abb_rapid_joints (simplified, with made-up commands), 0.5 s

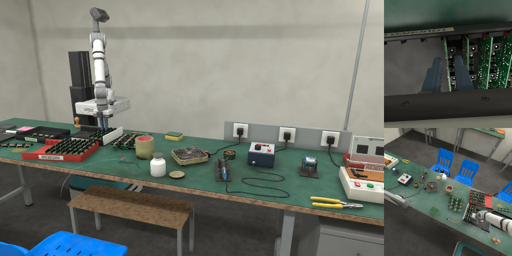R joints 56 38 113 0 29 33, 335 -406 53, 0 0 -100, 100 2 0, 17. Torso joints 466. Base. Camera 1393 -1791 569, -31 90 -30, 95 33 0
MoveAbsJ [55.9,37.7,112.8,0.1,29.4,32.6], v10, fine, tool0;
g_MoveTo 17.3;
Set_torso [465.9];
Set_base [0.0,0.0,0.0];

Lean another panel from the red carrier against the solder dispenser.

MoveAbsJ [57.9,29.8,111.9,1.9,35.0,23.0], v200, fine, tool0;
g_MoveTo 20.3;
